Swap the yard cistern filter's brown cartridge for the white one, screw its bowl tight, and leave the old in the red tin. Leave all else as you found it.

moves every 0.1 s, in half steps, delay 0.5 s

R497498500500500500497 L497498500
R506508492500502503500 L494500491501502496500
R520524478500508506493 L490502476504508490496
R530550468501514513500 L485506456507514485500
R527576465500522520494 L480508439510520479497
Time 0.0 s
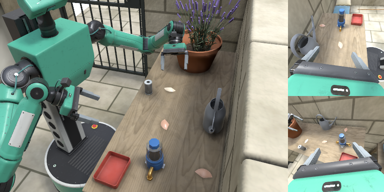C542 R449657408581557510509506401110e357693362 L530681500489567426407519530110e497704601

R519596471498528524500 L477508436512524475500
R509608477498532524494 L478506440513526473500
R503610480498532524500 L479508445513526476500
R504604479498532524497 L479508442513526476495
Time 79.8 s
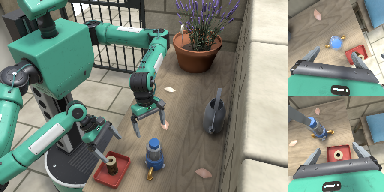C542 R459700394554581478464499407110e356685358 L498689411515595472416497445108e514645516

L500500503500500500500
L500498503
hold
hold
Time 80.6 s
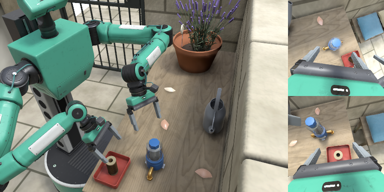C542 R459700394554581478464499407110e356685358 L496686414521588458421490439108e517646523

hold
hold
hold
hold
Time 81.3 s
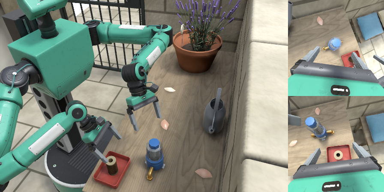C542 R459700394554581478464499407110e356685358 L496686414521588458421490439108e517646523

done
